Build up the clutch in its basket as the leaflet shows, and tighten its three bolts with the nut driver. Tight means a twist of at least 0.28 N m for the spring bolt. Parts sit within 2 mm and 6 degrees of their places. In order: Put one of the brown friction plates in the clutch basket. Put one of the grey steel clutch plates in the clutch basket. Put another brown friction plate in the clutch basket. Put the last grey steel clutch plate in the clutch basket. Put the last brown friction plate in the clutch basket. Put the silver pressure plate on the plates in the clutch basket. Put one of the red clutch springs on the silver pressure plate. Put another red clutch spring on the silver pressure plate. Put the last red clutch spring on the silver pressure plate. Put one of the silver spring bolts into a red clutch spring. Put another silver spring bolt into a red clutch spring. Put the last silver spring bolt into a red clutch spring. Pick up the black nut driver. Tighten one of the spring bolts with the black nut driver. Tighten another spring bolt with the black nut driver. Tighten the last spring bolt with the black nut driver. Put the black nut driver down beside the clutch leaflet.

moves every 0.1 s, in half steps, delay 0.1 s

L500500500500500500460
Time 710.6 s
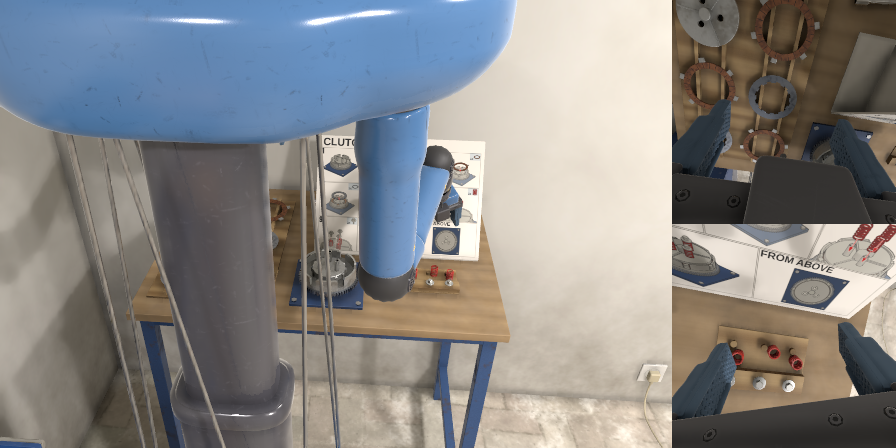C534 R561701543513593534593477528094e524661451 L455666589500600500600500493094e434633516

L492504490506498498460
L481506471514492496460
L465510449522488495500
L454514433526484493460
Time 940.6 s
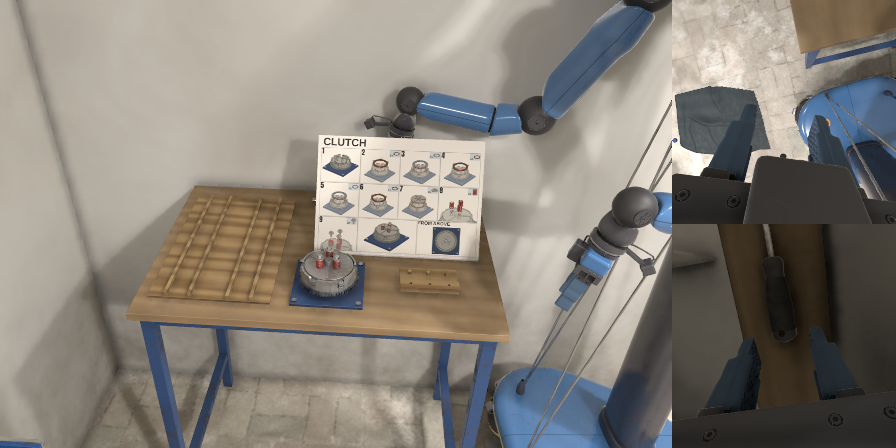C534 R539706619479598501504499600046e627650597 L617698477466594500545517588050e717648478

R534440497502500504500
R532450497500500504500
R526462499500500504500
R514480500
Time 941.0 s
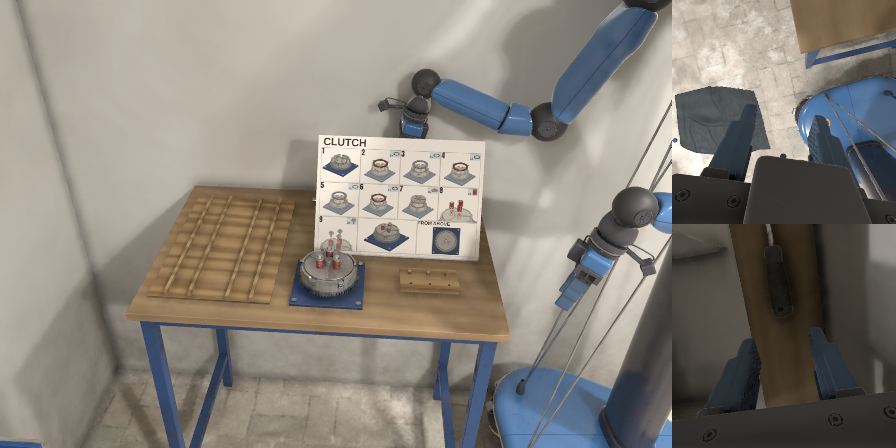C534 R546694619476597502504499600046e635654596 L617698477466594500545517588050e717648478

hold
R500500500
hold
hold
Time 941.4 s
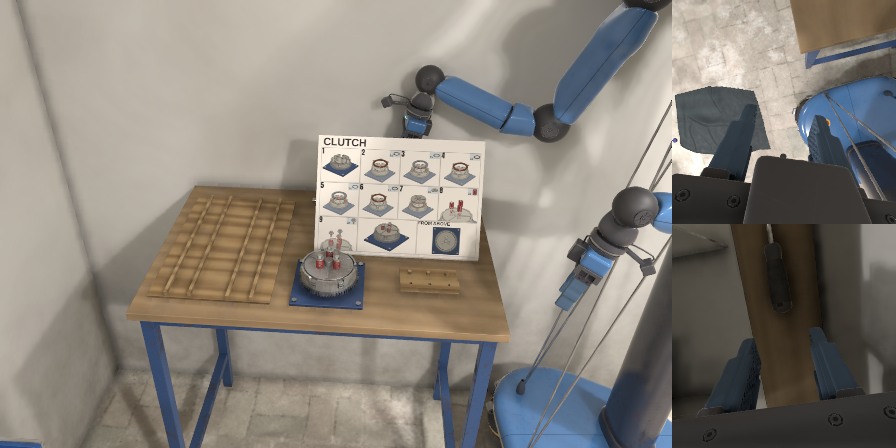C534 R548692619476597502504499600046e636654595 L617698477466594500545517588050e717648478

hold
hold
hold
hold
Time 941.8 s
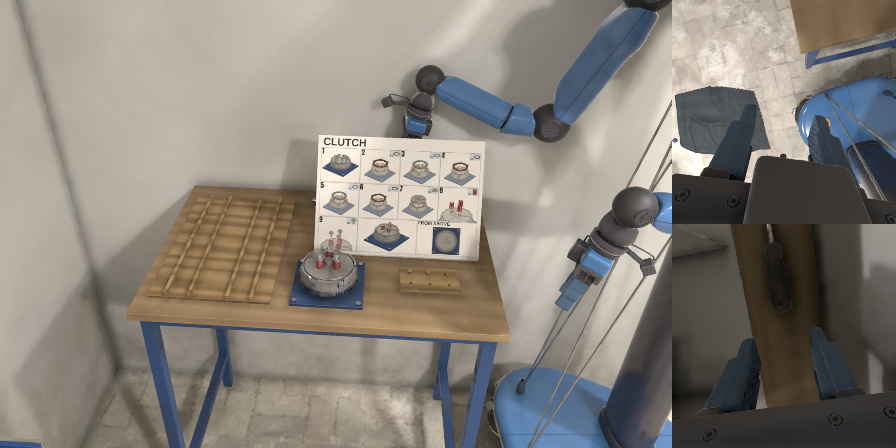C534 R548692619476597502504499600046e636654595 L617698477466594500545517588050e717648478

hold
hold
hold
hold
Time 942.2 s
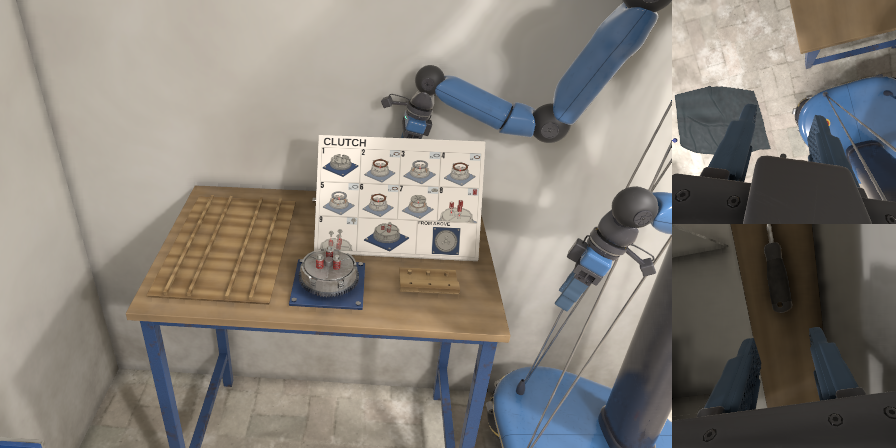C534 R548693619476597502504499600046e636654595 L617698477466594500545517588050e717648478

hold
hold
hold
hold
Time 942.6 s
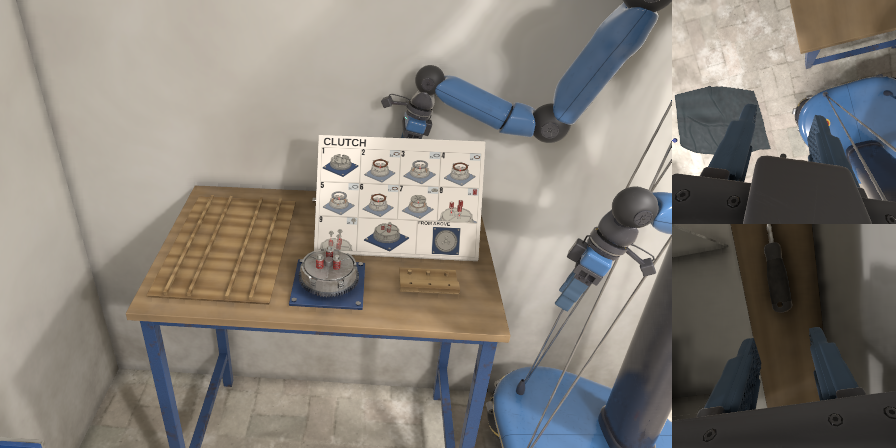C534 R548692619476597502504499600046e636654595 L617698477466594500545517588050e717648478

done
